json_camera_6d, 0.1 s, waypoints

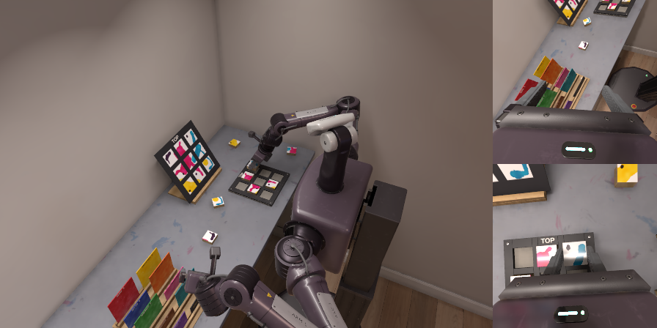R 34 -3 1657, -38 52 77, 45 -62 64, 45. L -117 315 976, -21 10 97, 95 23 18, 110. Base. Camera 1180, -3 -73 -68
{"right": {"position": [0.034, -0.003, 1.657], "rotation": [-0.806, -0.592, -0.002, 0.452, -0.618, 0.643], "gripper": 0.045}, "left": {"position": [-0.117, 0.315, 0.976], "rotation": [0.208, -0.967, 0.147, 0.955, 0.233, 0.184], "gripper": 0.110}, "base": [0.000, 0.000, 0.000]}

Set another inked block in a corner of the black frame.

{"right": {"position": [0.034, 0.001, 1.659], "rotation": [-0.806, -0.592, -0.002, 0.452, -0.618, 0.643], "gripper": 0.035}, "left": {"position": [-0.117, 0.315, 0.976], "rotation": [0.208, -0.967, 0.147, 0.955, 0.234, 0.185], "gripper": 0.110}, "base": [0.000, 0.000, 0.000]}
